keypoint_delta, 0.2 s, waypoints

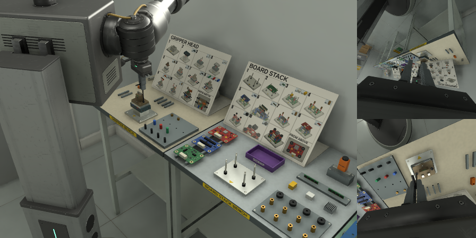R -173 751 1431, 0 100 0, -56 -1 83, 4. L -599 667 1446, 69 71 -17, 24 1 97, 22. Base. Camera 1774, -1 54 84, 100 1 0

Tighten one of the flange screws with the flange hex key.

R500504500498499503503499496 L500500500 B500500500
